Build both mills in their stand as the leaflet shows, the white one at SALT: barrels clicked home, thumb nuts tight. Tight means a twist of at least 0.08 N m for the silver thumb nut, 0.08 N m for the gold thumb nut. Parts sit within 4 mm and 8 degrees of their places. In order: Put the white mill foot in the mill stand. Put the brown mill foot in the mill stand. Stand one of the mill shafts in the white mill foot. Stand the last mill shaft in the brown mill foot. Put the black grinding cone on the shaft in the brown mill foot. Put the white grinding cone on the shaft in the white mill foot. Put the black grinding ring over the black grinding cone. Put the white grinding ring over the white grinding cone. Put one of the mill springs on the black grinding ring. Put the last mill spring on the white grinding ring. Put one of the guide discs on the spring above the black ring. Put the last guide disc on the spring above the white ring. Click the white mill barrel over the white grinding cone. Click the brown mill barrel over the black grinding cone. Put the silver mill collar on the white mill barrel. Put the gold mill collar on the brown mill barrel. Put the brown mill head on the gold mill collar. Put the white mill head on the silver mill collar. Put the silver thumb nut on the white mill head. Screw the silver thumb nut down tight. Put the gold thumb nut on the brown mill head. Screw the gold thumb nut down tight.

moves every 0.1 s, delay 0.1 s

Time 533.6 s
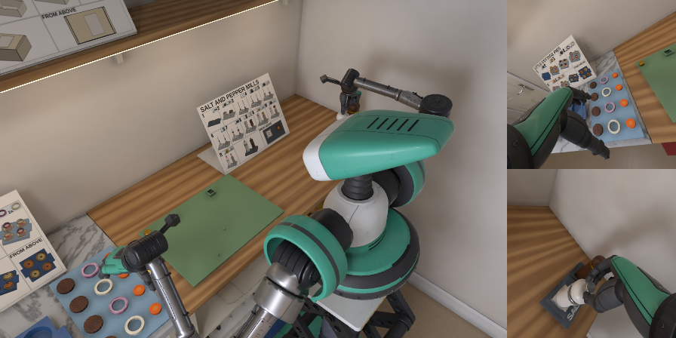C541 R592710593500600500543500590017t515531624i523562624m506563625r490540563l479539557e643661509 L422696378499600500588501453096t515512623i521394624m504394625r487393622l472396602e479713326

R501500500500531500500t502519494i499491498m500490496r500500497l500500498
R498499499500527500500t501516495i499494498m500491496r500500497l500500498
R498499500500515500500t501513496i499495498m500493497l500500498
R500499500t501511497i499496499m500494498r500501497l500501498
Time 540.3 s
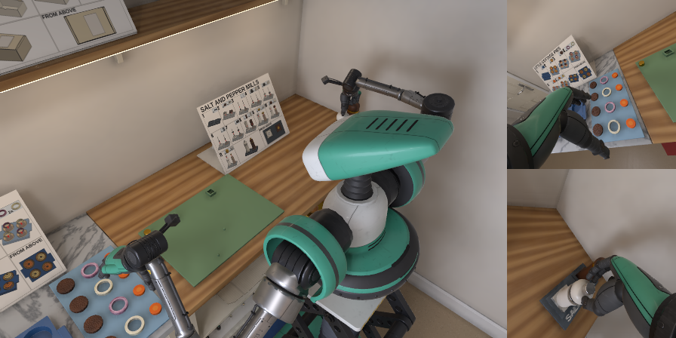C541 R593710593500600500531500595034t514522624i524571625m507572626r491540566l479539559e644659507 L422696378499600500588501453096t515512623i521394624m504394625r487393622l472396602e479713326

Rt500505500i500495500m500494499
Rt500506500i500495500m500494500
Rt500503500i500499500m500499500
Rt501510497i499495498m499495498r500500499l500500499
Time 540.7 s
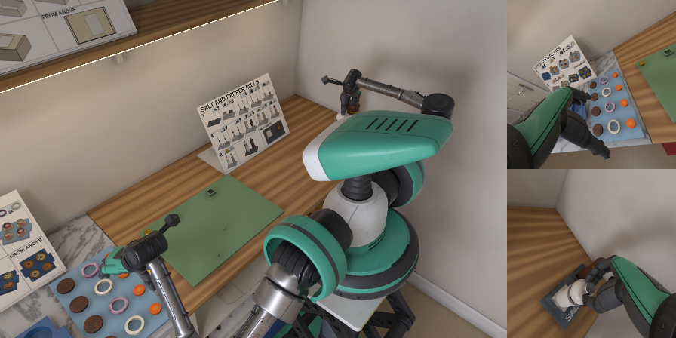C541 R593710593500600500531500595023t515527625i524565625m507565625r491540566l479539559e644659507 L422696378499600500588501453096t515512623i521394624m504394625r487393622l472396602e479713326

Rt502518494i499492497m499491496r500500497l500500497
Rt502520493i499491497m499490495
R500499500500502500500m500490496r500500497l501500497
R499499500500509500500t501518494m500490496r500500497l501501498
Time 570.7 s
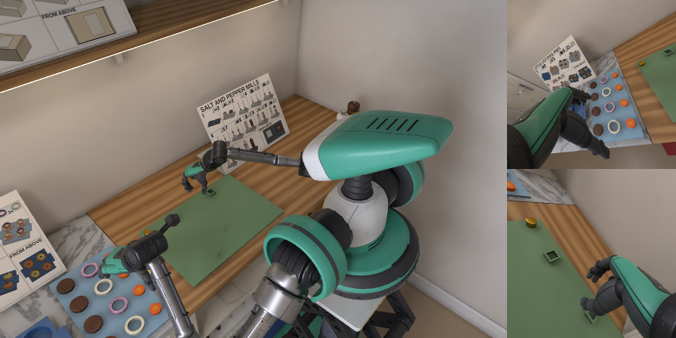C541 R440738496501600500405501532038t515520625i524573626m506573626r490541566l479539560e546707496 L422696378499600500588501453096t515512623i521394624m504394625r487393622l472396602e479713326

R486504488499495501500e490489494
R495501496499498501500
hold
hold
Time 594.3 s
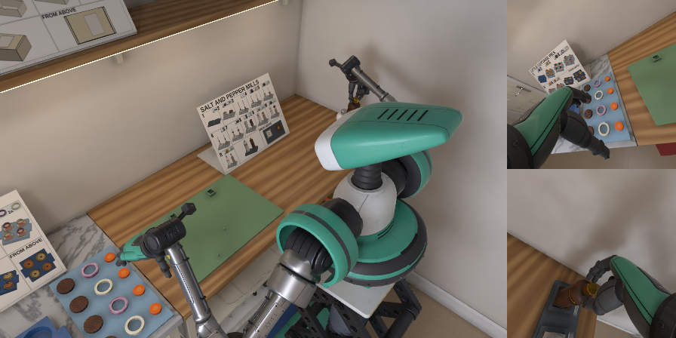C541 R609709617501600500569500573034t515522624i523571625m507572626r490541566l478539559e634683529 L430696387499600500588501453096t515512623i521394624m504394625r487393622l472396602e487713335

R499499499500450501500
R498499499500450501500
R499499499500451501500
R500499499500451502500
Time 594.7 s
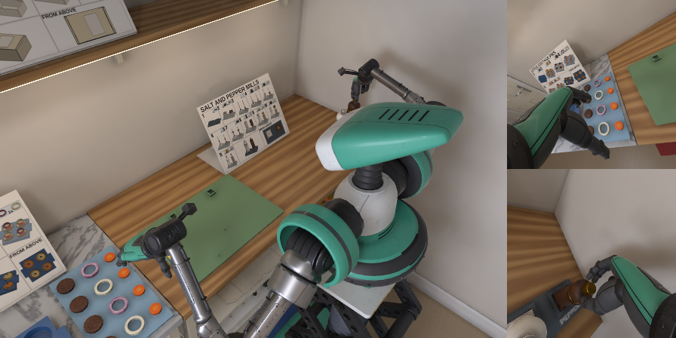C541 R609709616501600500505500600034t515522624i523571625m507572626r490541566l478539559e650674520 L430696387499600500588501453096t515512623i521394624m504394625r487393622l472396602e487713335

R501499500499451502500
R501498500500451501500
R500499500500451501500
R500500500500455501500e470522523
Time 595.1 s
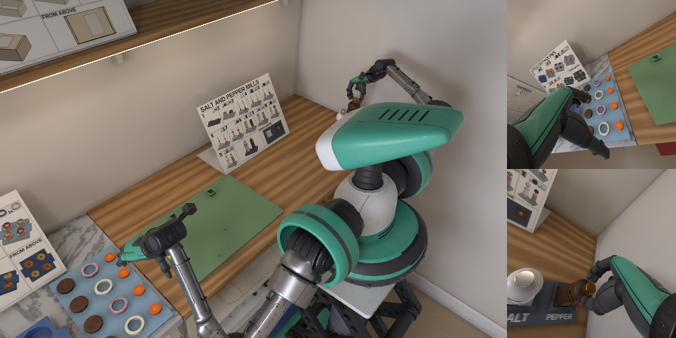C541 R610709616501600500439501579034t515522624i523571625m507572626r490541566l478539559e652672519 L430696387499600500588501453096t515512623i521394624m504394625r487393622l472396602e487713335

R498501499500471501500
R498499499500488501500
hold
hold
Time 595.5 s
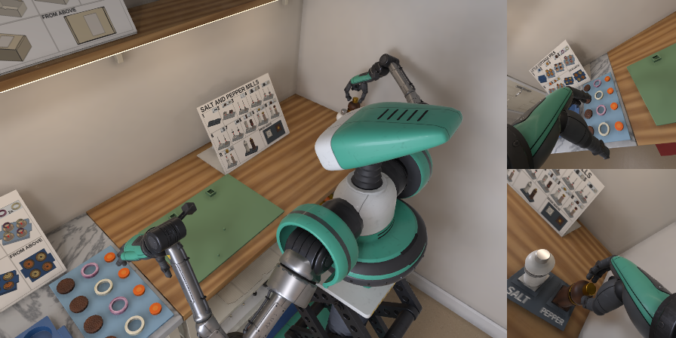C541 R609709616500600500415500553034t515522624i523571625m507572626r490541566l478539559e643678525 L430696387499600500588501453096t515512623i521394624m504394625r487393622l472396602e487713335

hold
hold
Rt500503500i500498500m499496499
Rt500505500i500496500m499494500
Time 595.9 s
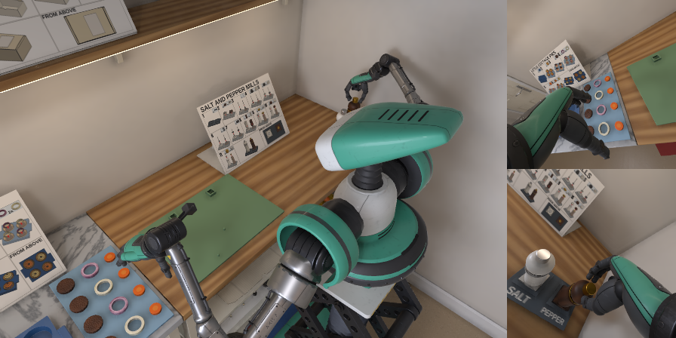C541 R609709616500600500415500553034t515523624i523571625m507572626r490541566l478539559e643678525 L430696387499600500588501453096t515512623i521394624m504394625r487393622l472396602e487713335

Rt500505500i500495500
Rt500505500i500495500m500495500
Rt500504500i500495500m500496500
Rt500503499i500499500m500497499
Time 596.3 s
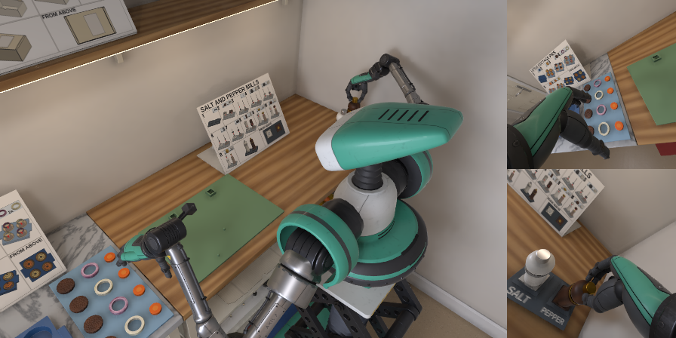C541 R609709616500600500415500553022t515528625i523565625m506565626r490541566l478539559e643678525 L430696387499600500588501453096t515512623i521394624m504394625r487393622l472396602e487713335

R500500500t501513496i500495498m500493497r500500498l501500498
Rt502522492i499492497m500489495r500500497
R500500500500503500500l501501497
R501499501500520499500i499493498m500489495r500500497
R501498501500538499500t501518494r500500497l501500498
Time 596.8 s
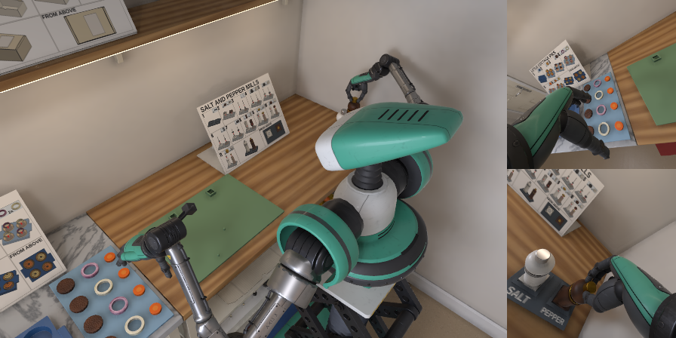C541 R609709616500600500416500555016t516532623i523562624m506564625r490541564l479539557e644678525 L430696387499600500588501453096t515512623i521394624m504394625r487393622l472396602e487713335

R500499500501546500500r500500497l500500498
R500499500501548500500t501517495i499494499m499489496r500500497l500500498
R500499500501549500500t501516495i499495499m499490496l500500498
R500499501501549500500t501515495r500501497l500501498
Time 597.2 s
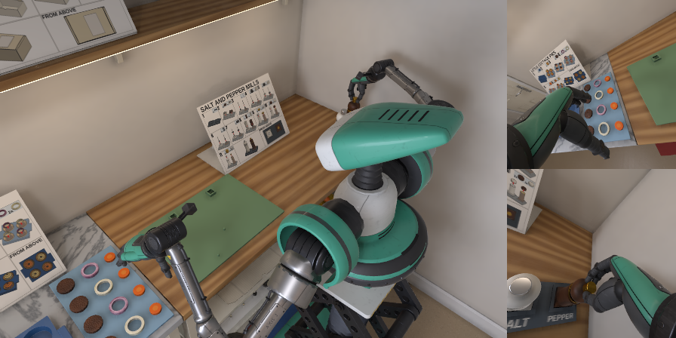C541 R610709616500600499462501593016t515531624i524561624m507564625r490541560l479540554e653671518 L430696387499600500588501453096t515512623i521394624m504394625r487393622l472396602e487713335

R500499501500549500500t501513496i499496499m500491497l500501498
R501499501500549500500t501512497m500492497r500501498
R501499501500549499500t500511497i499497499r499501498l500501499e466526523
R501499500500549499500t500511497l500501499
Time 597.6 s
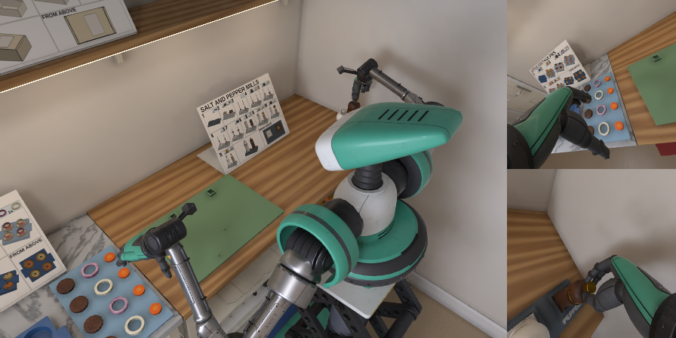C541 R610709616499600500531500595016t516531624i524562625m506564625r490541557l479541552e648676522 L430696387499600500588501453096t515512623i521394624m504394625r487393622l472396602e487713335

R500499500499549499500t500510497m500493497r499501499
R500500499499546499500t501509497i499498499r500501499
R498500498499530499500
hold
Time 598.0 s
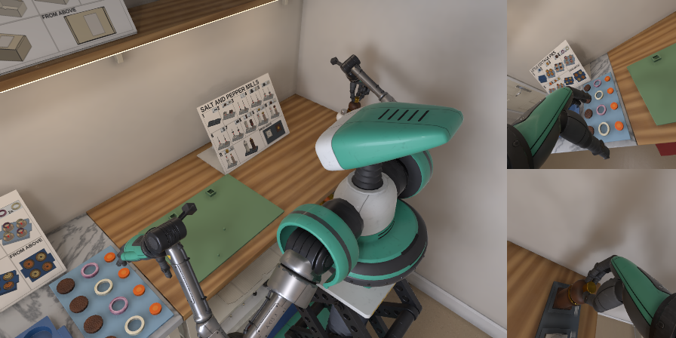C541 R611709617499600501584500554017t515531624i523562625m506564625r490542556l478542551e630684531 L430696387499600500588501453096t515512623i521394624m504394625r487393622l472396602e487713335

Rt501512497i500496499m500492497
Rt501514496
R500499499t501515496i499495499m500491497
Rt501514496
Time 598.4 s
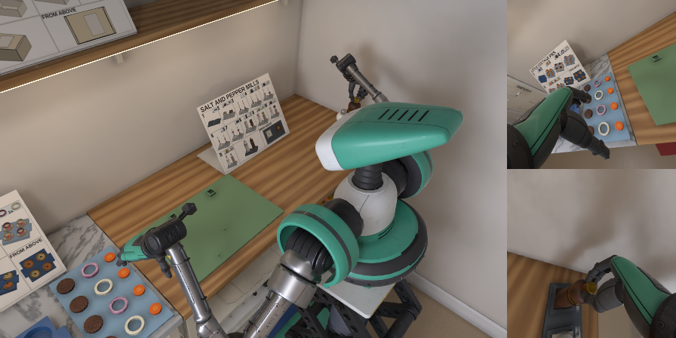C541 R610709616500600500589500545017t515531624i524562625m506564625r490543556l478542551e626684532 L430696387499600500588501453096t515512623i521394624m504394625r487393622l472396602e487713335

Rt500507498i499498499m500495498
Rt500499500i501500500m500499500
Rt500499500i500501500m500501500
Rt500499500i500502500m500502500
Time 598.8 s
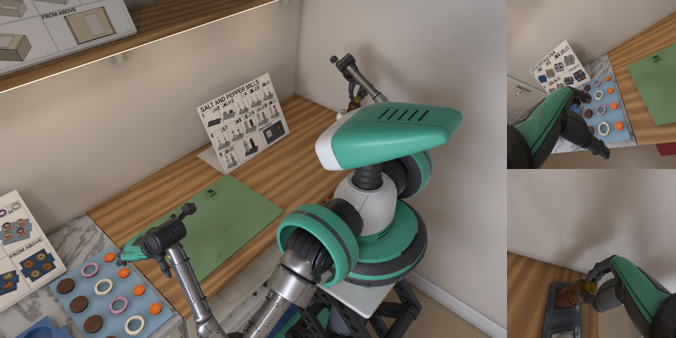C541 R610709616500600500589500545018t515530624i524562625m507564626r490543556l478542551e626684532 L430696387499600500588501453096t515512623i521394624m504394625r487393622l472396602e487713335

Rt500499500i500503500
Rt500498500i500503500m500503500
Rt500494500i500506500m500505499r500499504l500499503
hold
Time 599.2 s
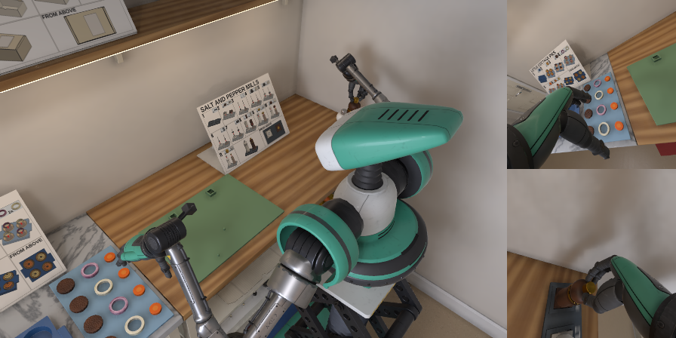C541 R610709616500600500589500545024t515528624i524566625m507568626r490543556l478542551e626684532 L430696387499600500588501453096t515512623i521394624m504394625r487393622l472396602e487713335

Rm500503500r500498507l501498506
Ri500502500l500499503
R500500500500490500500r500500503l500500503
R500500501500471500500r500500502l500500502
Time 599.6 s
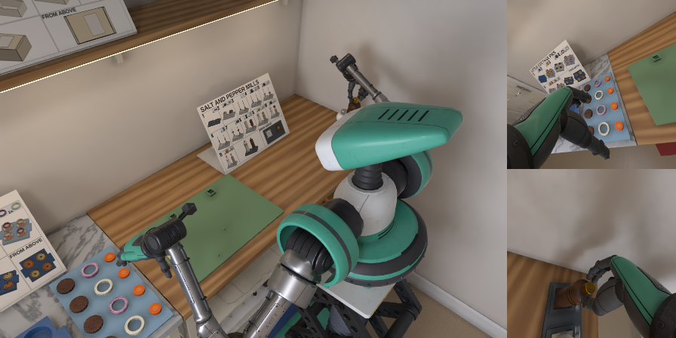C541 R610709616500600500589500546033t515523624i524571625m507572625r490540563l478540556e626684532 L430696387499600500588501453096t515512623i521394624m504394625r487393622l472396602e487713335

R501500500500457501500r500500502
R501499499500452501500i500500501
R500498499500451501500r500500502l501500501
R499498500500451501500
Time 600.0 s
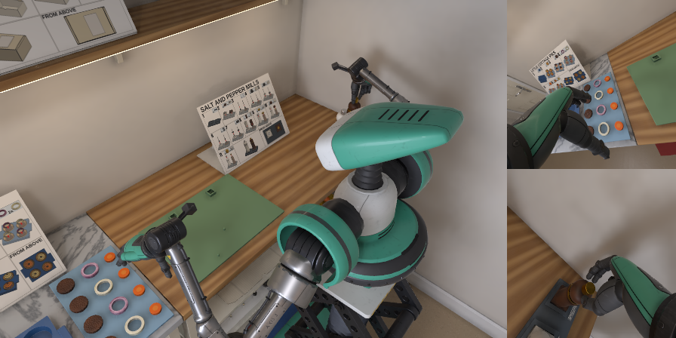C541 R610709616501600500554500584033t515523624i524571625m507572625r490541565l478540558e642681526 L430696387499600500588501453096t515512623i521394624m504394625r487393622l472396602e487713335

R499499500500451501500
R499499499500451502500l500499501
R500499499500452502500
R501499500500452501500
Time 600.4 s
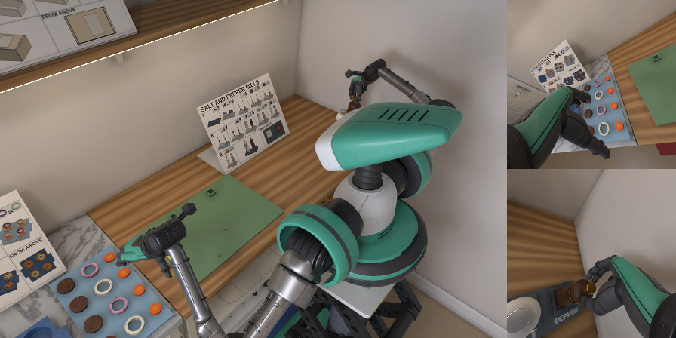C541 R609709616501600499478501598033t515523624i524571626m507572625r490541566l479539560e653671518 L430696387499600500588501453096t515512623i521394624m504394625r487393622l472396602e487713335

R501499501500451501500
R501499501500451501500
R500501500500462502500e471519521
R498501499500480501500
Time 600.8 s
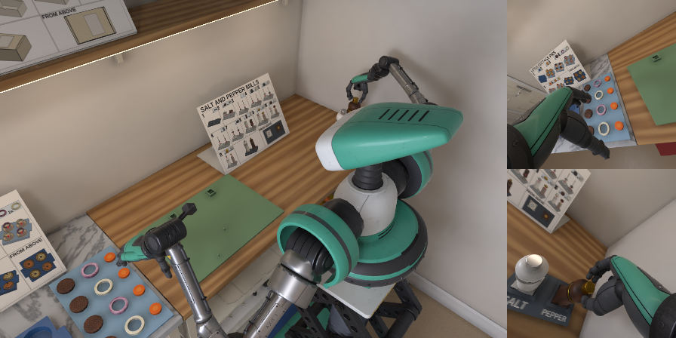C541 R610709616500600500421500561033t515523624i524571626m507572625r490541566l479539560e648676522 L430696387499600500588501453096t515512623i521394624m504394625r487393622l472396602e487713335

R499499499
hold
hold
hold
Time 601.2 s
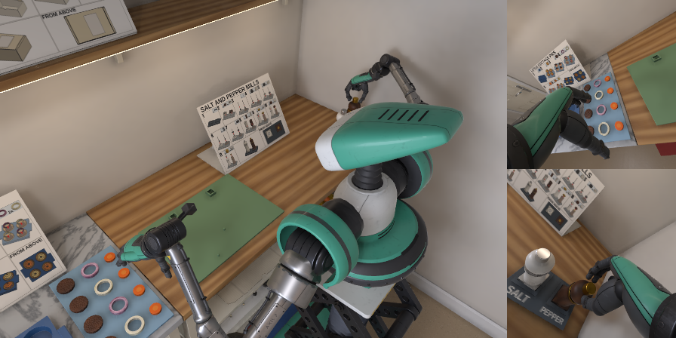C541 R610709616500600500415500553033t515523624i524571626m507572625r490541566l479539560e643678525 L430696387499600500588501453096t515512623i521394624m504394625r487393622l472396602e487713335

Rt500502501i500496500m500497500
Rt500504501i500493500m500495500
Rt500505500m500495500
Rt500506500i500495500m500495500
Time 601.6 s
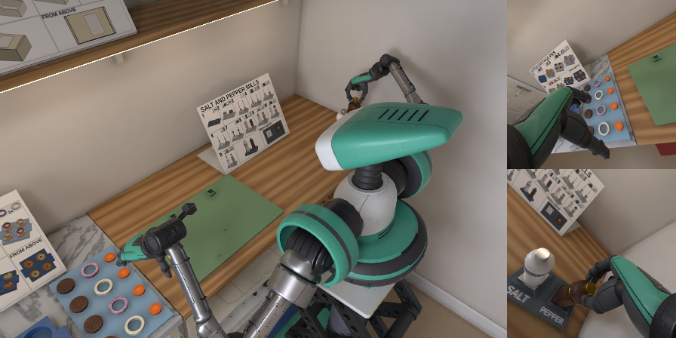C541 R610709616500600500415500553027t515525625i524566626m507568625r490541566l479539560e643678525 L430696387499600500588501453096t515512623i521394624m504394625r487393622l472396602e487713335

Rt500502499i500498499m500499499
Rt500508498i499495499m500497499r500500499l500501499
R500500500500503500500t501513496i499493498m499495498r500500497l501500497
R501499501500520500500t501511498i499494499m500496499l501501497
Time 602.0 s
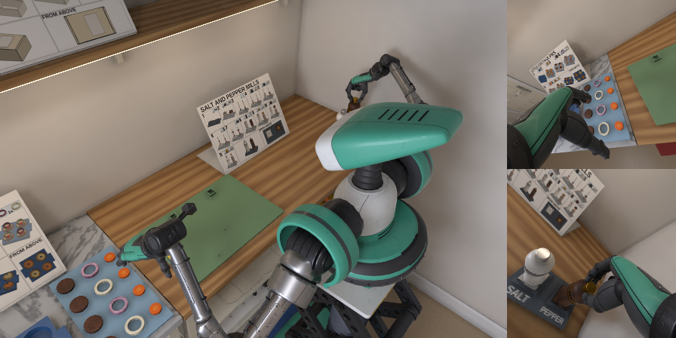C541 R610709616500600500415500553020t515529624i524563625m507565625r490541566l478539560e643678525 L430696387499600500588501453096t515512623i521394624m504394625r487393622l472396602e487713335

R501499501500538500500t501508498r500500497
R500499499500546500500t501509497i499495498m500496498r500500497l501500497
R499499499500548500500m499495498r500500497l500500498
R500499501501549500500r500500497l500500498
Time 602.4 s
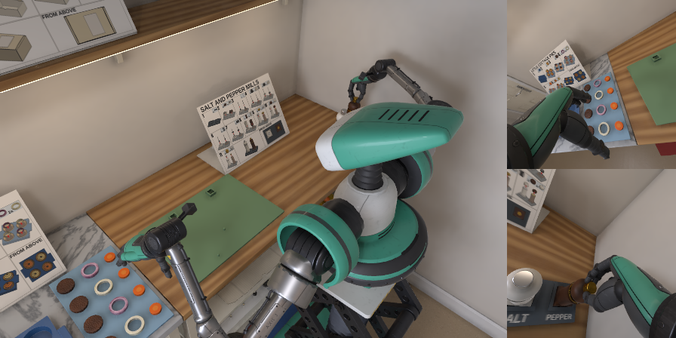C541 R610709616500600499454501589016t515531624i524561625m506564624r490540562l479540556e652672519 L430696387499600500588501453096t515512623i521394624m504394625r487393622l472396602e487713335

R500499502501549500500t502511497r500500497l500500498
R500499501501549500500t502514496i499494498m500494498l500501498
R500499501500549500500t502515496i499493498m500493498r500501497l500501498
R501499500500549500500l500501498
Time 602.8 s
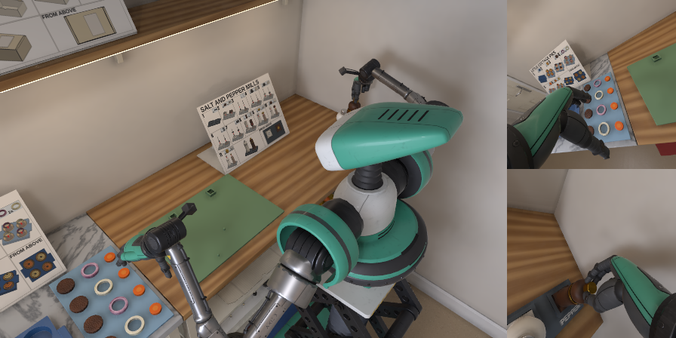C541 R610709616500600500522500597016t515532623i524561625m506564624r490540559l479540553e651673520 L430696387499600500588501453096t515512623i521394624m504394625r487393622l472396602e487713335

R501499500500549499500t502514496e457525525
R500500499499549499500t502512496r500501499l500501499
R498500499499546499500t501511497i499494498
R498500498499530499500t501510497m500494497r499501499
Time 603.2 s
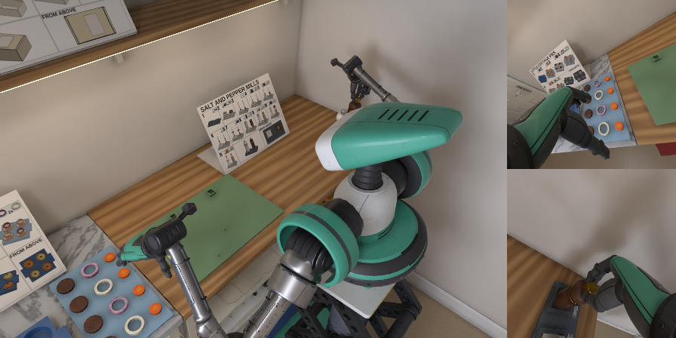C541 R611709617499600501580500560016t515532624i524561625m506564625r490542557l478541551e635683529 L430696387499600500588501453096t515512623i521394624m504394625r487393622l472396602e487713335

Rt501510498i499495499m500495498r499501499
Rt501509498i499496499
hold
Rt501508498m500496498
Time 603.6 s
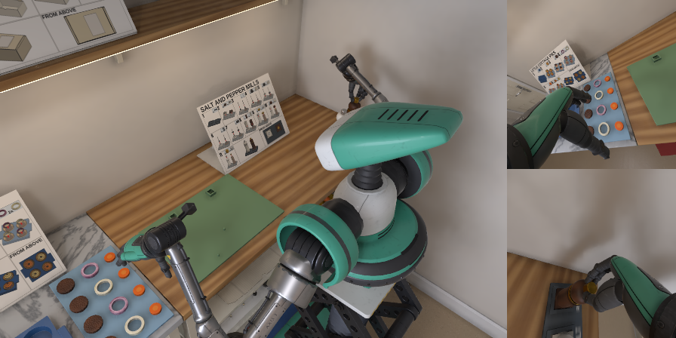C541 R610709617500600500589500545016t515531624i524561625m506564625r490543556l478542551e626685532 L430696387499600500588501453096t515512623i521394624m504394625r487393622l472396602e487713335

Rt501507498i500497499r500501500
Rt501503499i500498499m500498499
Rt500501500i499500500m500499500r500499500
Rt500499500i500501500m500501500r500499500
Rt500499500i500502500m500502500
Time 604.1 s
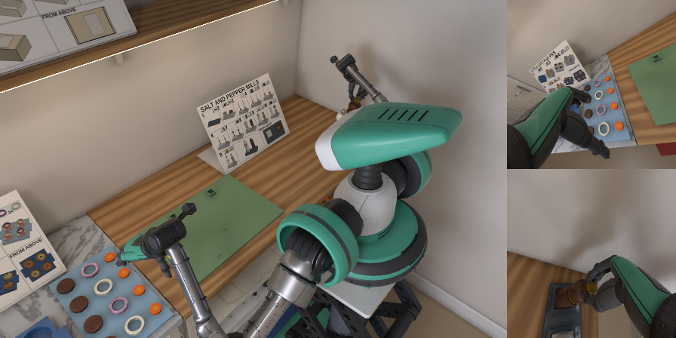C541 R610709616500600500589500545018t515530624i523561625m506565625r490542556l478542551e626685532 L430696387499600500588501453096t515512623i521394624m504394625r487393622l472396602e487713335

Rt500498500i500502500m500502500
Rt500498500i500503500m500503500
Rt500494500i500508500m500506500r500500503l501498502
Rm500504500r500499504l501497503
Rr500497504l500499504
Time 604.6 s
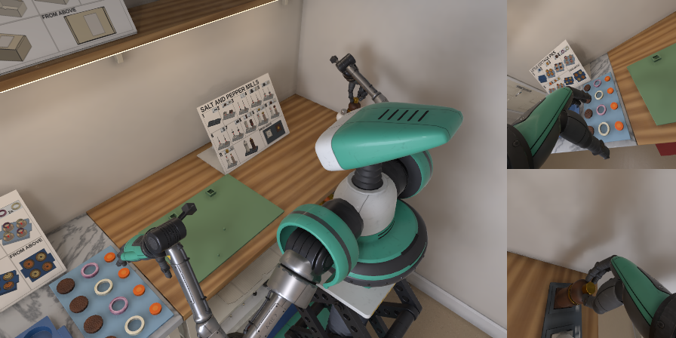C541 R610709616500600500589500545029t515525624i524568625m506570625r490542558l479540552e626685532 L430696387499600500588501453096t515512623i521394624m504394625r487393622l472396602e487713335

Rr500499506l500499503
R500500500500490500500i500501500
R500500501500471500500l501500502
R501499501500457501500r500500502l501500502
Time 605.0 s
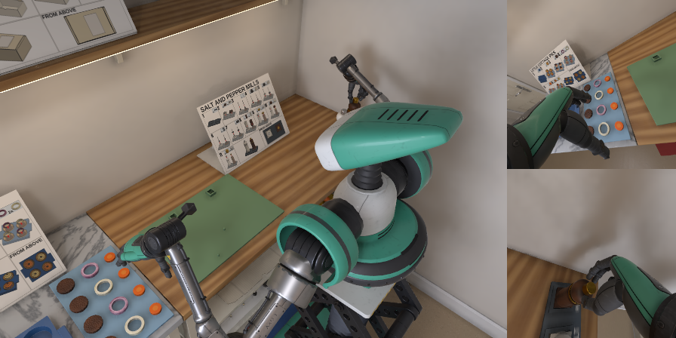C541 R610709616500600500587500549033t514523624i524571625m506571625r490540564l478539556e628685532 L430696387499600500588501453096t515512623i521394624m504394625r487393622l472396602e487713335

R501498499500452501500r500500502
R500498499500451501500l500500502
R499499499500451501500
R499499499500451501500l500500502
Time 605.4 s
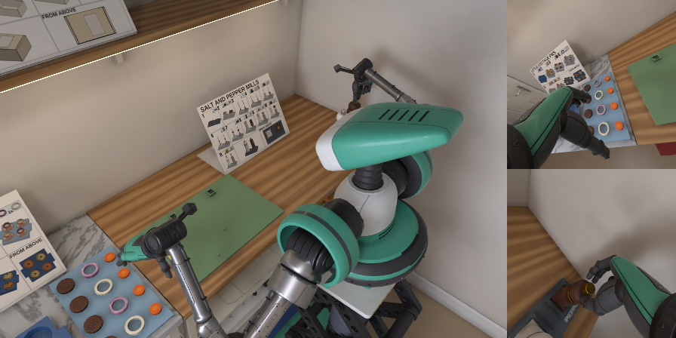C541 R610709616501600500531500595033t515523624i524571625m506571625r490540566l479539558e646679523 L430696387499600500588501453096t515512623i521394624m504394625r487393622l472396602e487713335

R499499499500451502500
R500498500500451502500
R501498501500452502500
R501499501500452501500
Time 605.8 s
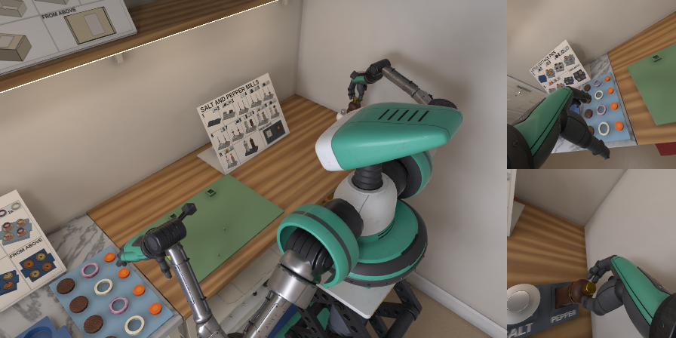C541 R610709616501600499461501592033t515523624i524571625m506571625r490540566l479539560e653670517 L430696387499600500588501453096t515512623i521394624m504394625r487393622l472396602e487713335

R500500501500451501500
R499501500500461501500e469522521
R498502499500480501500
hold
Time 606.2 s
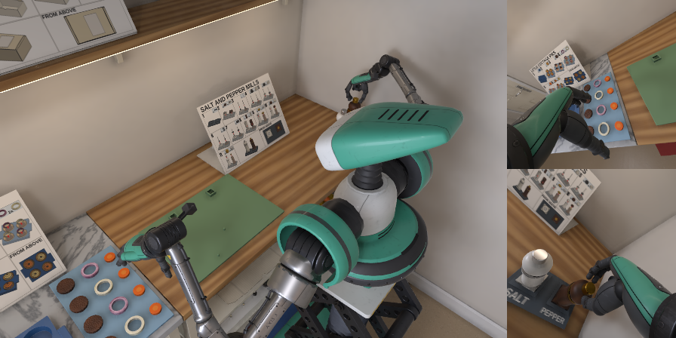C541 R610709616500600500416500555033t514523624i524571625m506571625r490540566l479539560e644678524 L430696387499600500588501453096t515512623i521394624m504394625r487393622l472396602e487713335

hold
hold
hold
R500500500
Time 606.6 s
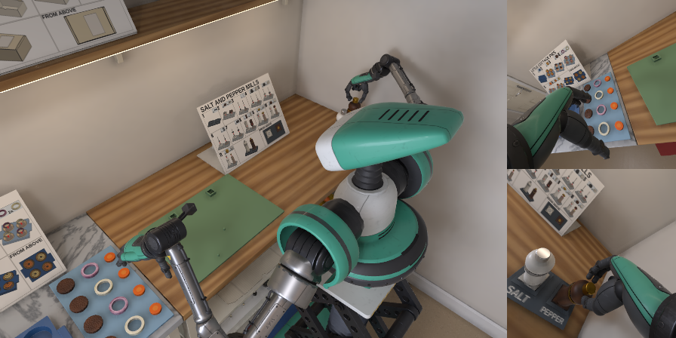C541 R610709616500600500415500553033t514523624i524571625m506571625r490540566l479539560e643679525 L430696387499600500588501453096t515512623i521394624m504394625r487393622l472396602e487713335

hold
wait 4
R501499500
hold
hold
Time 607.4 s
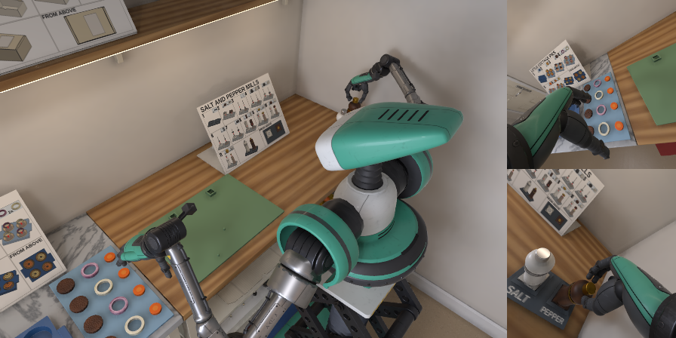C541 R610709616500600500416500554033t514523624i524571625m506571625r490540566l479539560e643679525 L430696387499600500588501453096t515512623i521394624m504394625r487393622l472396602e487713335

hold
Rt501505500i500496500m500496500
hold
Rt500505500i500496500m500496500
Rt500504500i500496500m500496500
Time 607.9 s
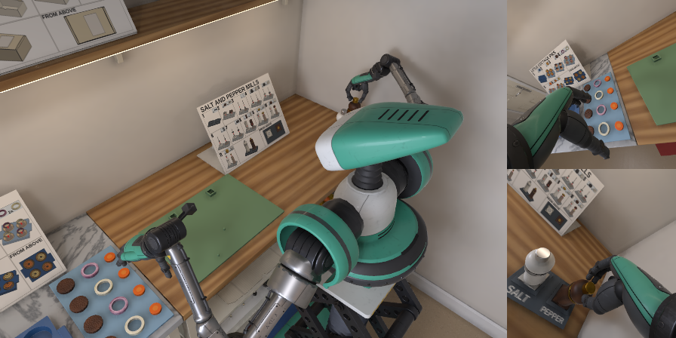C541 R610709616500600500416500554027t515526624i524568625m506568625r490540566l479539560e643679525 L430696387499600500588501453096t515512623i521394624m504394625r487393622l472396602e487713335

Rt500504500i500496500m500496500
Rt500501500i500498500m500499500
Rt501510497i499496499m500496498r500500498l500500499
Rt502521492i499492497m499491496r500500497l501500497
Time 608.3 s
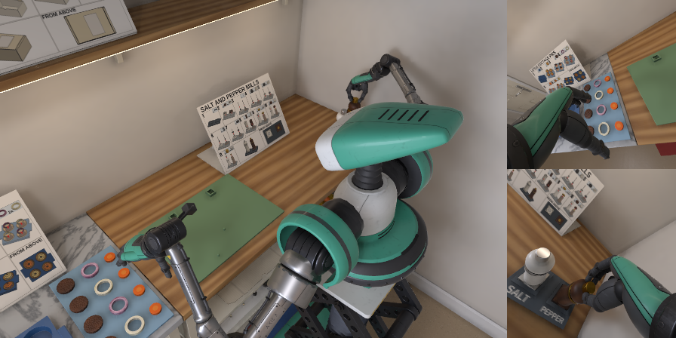C541 R610709616500600500416500554020t515529625i524564625m506565625r490540566l479539560e643679525 L430696387499600500588501453096t515512623i521394624m504394625r487393622l472396602e487713335

R500500501500510500500t502524491i499490496m499489495
R501499501500529499500t502521493i499491497r500500497l501501497
R501498500500543499500i498490497m500489496r500500497l501501497
R500498499501548500500t502519493r500500497
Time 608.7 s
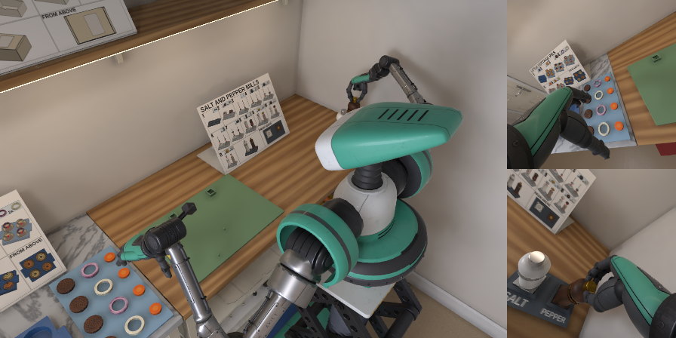C541 R610709616501600500427501568015t515533623i524563624m505564624r490540563l479539557e648676522 L430696387499600500588501453096t515512623i521394624m504394625r487393622l472396602e487713335

R499499500501549501500t502518493r500500497l500500498
R499499501501549501500t501516494i498491497m500490496l500500498
R500499501500549500500t501515495i499492498m500491497r500501497l500500498
R500499501500549500500t501515495i499493498m500492497l500501498
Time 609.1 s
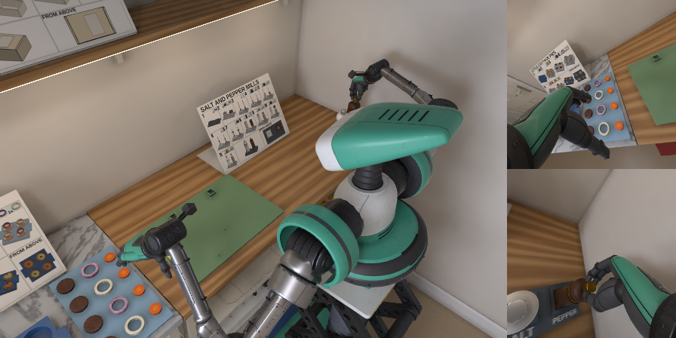C541 R610709616500600500488500599015t515533623i524563624m506564624r490540559l479540554e653670517 L430696387499600500588501453096t515512623i521394624m504394625r487393622l472396602e487713335

R501499501500549500500t501514495r500501498e470532522
R501499500500549499500t501513496r500501498l500501499
R500500499500549499500i498494498m500492497l500501499
R499500499499549499500r499501499
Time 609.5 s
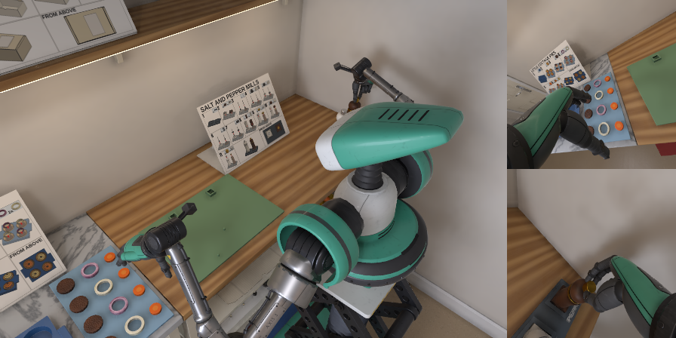C541 R611709617499600500555500584016t515533623i524563625m506564625r490541557l478541552e643681525 L430696387499600500588501453096t515512623i521394624m504394625r487393622l472396602e487713335

R499500498499539499500r499502499
R498500498499520499500
hold
hold
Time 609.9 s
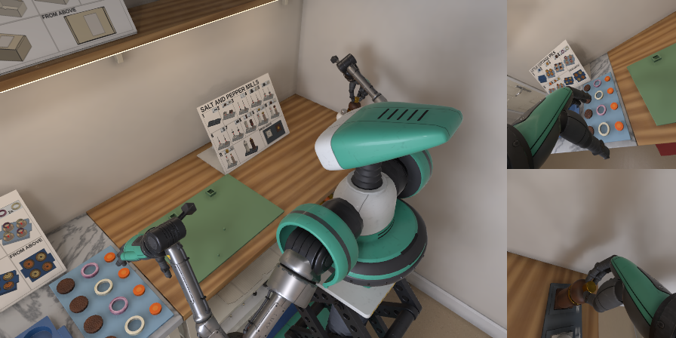C541 R610709617500600501589500545016t515532623i523563625m506564625r490543556l478542551e626686532 L430696387499600500588501453096t515512623i521394624m504394625r487393622l472396602e487713335

hold
hold
hold
Rt501507498i500497499m500496498
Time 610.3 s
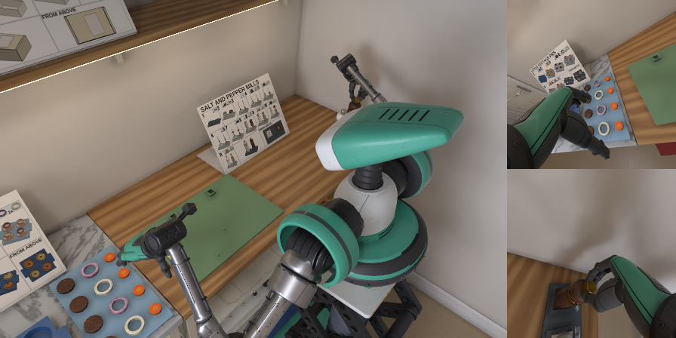C541 R611709616500600500589500545016t515532623i523563625m506564625r490543556l478542551e625686532 L430696387499600500588501453096t515512623i521394624m504394625r487393622l472396602e487713335

Rt500501500i500500501m500499500
Rt500499500i500501500m500501500
Rt500499500i500502500m500502500
Rt500498500i500502500m500502500
